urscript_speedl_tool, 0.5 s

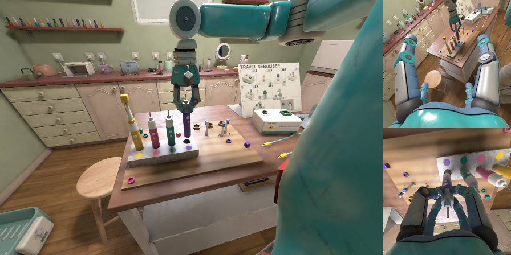R -17 170 376, 1 100 -1, -79 1 62, 18, tips 0 -15 123, 15 0 123, 0 17 123, -16 0 122. L -356 -70 -8, 49 40 78, 86 -40 -33, 126, tips 0 73 123, 73 0 123, 0 -73 123, -73 0 123. Base. Head -49 33. Camera 350, 0 55 84, 100 0 0

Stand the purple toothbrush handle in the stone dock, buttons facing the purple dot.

speedl(in_tool([0.006, -0.003, 0.024, -0.01, -0.01, 0.29]), a=5) # right
rq_move(249) # right
set_thumb([0.000, 0.000, 0.000]) # right
set_index([0.000, 0.000, 0.000]) # right
set_middle([0.000, 0.000, 0.000]) # right
set_ring([0.000, 0.000, 0.000]) # right
speedl(in_tool([0.000, 0.000, 0.000, 0.00, 0.00, 0.00]), a=5) # left
rq_move(0) # left
set_thumb([0.000, 0.000, 0.000]) # left
set_index([0.000, 0.000, 0.000]) # left
set_middle([0.000, 0.000, 0.000]) # left
set_ring([0.000, 0.000, 0.000]) # left
set_base([0.000, 0.000, 0.000])
set_head([0.00, 0.00])
